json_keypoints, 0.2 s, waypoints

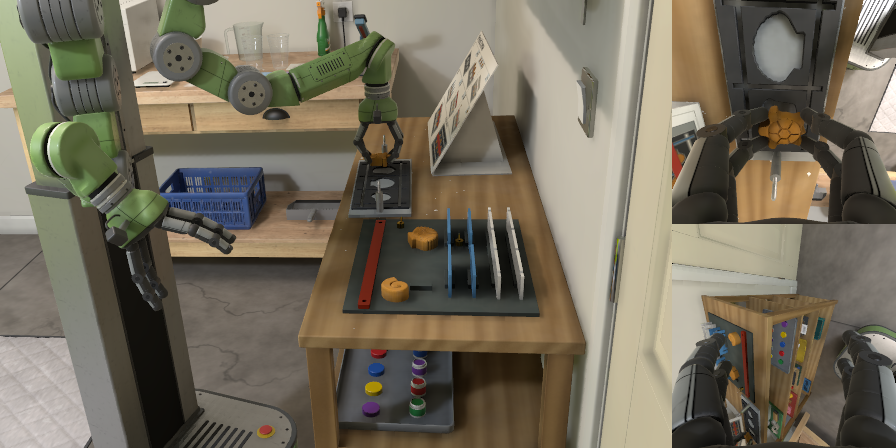R 335 -312 129, 56 22 -80, -73 -32 -60, 126, tips 18 -74 147, 18 74 147, -18 74 147, -18 -74 147. L 365 444 50, 0 0 -100, -95 -31 0, 34, tips 19 25 146, 18 -25 146, -18 -26 146, -18 26 146. Base. Camera 947 -1101 640, -38 82 -42, 92 39 -6
{"right": {"points": [267.4, -338.3, 224.7, 388.1, -288.8, 172.6, 281.2, -335.9, 84.9], "thumb": [18.4, -73.8, 146.7], "index": [18.4, 73.7, 146.7], "middle": [-18.4, 73.7, 146.7], "ring": [-18.4, -73.6, 146.7]}, "left": {"points": [365.2, 443.9, 169.8, 339.4, 435.6, 49.8, 390.8, 452.2, 49.8], "thumb": [18.8, 25.2, 146.2], "index": [18.4, -24.8, 146.0], "middle": [-18.4, -26.3, 146.1], "ring": [-18.4, 25.8, 146.2]}, "base": [0.0, 0.0, 0.000]}

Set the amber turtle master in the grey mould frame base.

{"right": {"points": [267.5, -338.5, 224.7, 388.1, -288.9, 172.6, 281.1, -335.9, 84.9], "index": [18.4, 73.6, 146.7]}, "left": {"points": [368.0, 443.7, 166.2, 349.3, 437.6, 46.2, 386.4, 449.8, 46.2], "thumb": [18.4, 7.9, 140.5], "index": [18.4, -0.2, 137.1], "middle": [-18.4, 0.0, 137.2], "ring": [-18.4, -0.9, 136.4]}}
